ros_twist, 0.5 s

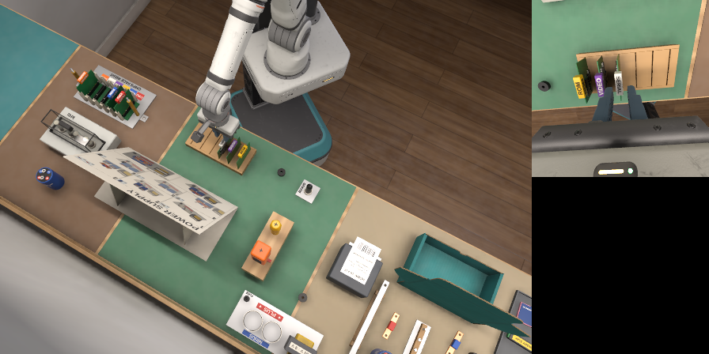R 284 -329 950, 1 -1 -100, -81 -59 0, 21. Base. Camera 797 -416 2080, -28 13 -95, 41 91 0

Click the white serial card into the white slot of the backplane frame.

twist: {linear: {x: 0.000, y: -0.001, z: -0.075}, angular: {x: 0.02, y: -0.01, z: 0.00}}
gripper: {position: 0.021}
cmd_vel: {linear: {x: 0.000, y: 0.000}, angular: {z: 0.000}}
